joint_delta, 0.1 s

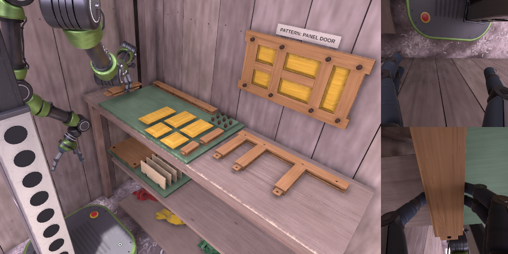R joints -44 36 58 29 -68 129, 506 257 925, 0 -3 -100, 1 -100 3, 50, tips 0 -34 145, 12 34 146, -12 33 146. L joints 0 -20 68 0 -98 0, 109 221 618, -17 0 -98, -98 0 17, 126, tips 0 75 145, 12 -74 147, -12 -74 147. Torso joints 706. Base. Camera -247 -952 1574, 62 56 -54, 70 -72 5

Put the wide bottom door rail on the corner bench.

R500501523495477513485t500512498i500491498m500490498 B500500500
